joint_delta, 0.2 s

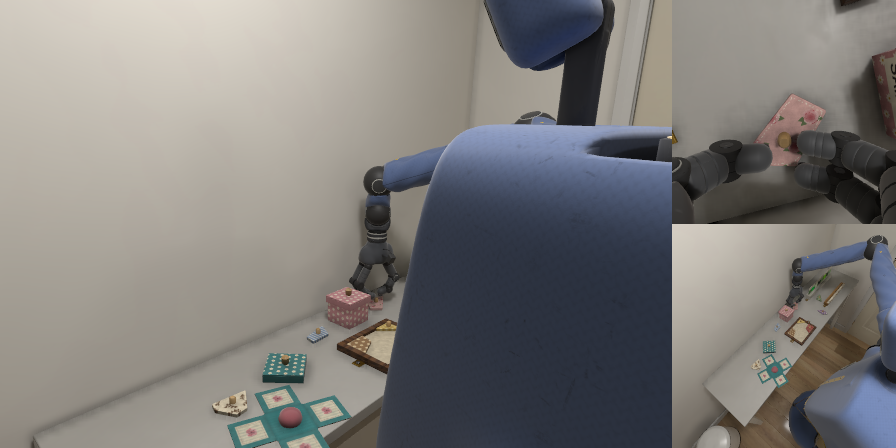R joints 107 42 -121 97 -70 10 59, 798 -319 27, -1 0 -100, 10 99 -1, 19, tips 0 -21 159, 15 20 160, -15 20 160. Torso joints 618. Base. Camera -231 486 578, 82 -52 -24, -53 -84 2

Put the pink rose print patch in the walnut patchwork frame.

R493499497498508494500499t500501500i500500500m500500500 B500500500
